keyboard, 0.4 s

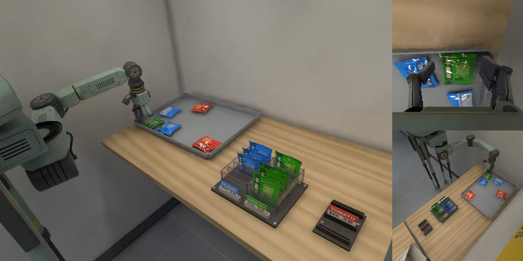R -316 568 1064, 0 100 0, -71 0 71, 96. Base. Camera 1438, -7 53 85, 99 12 0

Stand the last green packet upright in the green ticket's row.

> f21
